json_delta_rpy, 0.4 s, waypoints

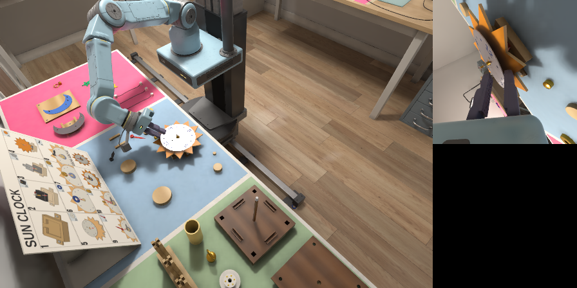R 501 450 856, -54 58 -61, 42 -44 -79, 20. Base. Camera 693 1044 1525, -36 -50 -79, -76 65 -6

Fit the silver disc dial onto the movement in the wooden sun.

{"arm": {"position": {"x": 4.7, "y": -5.5, "z": 3.8}, "rotation": {"roll": -7.2, "pitch": -6.6, "yaw": 0.4}}}
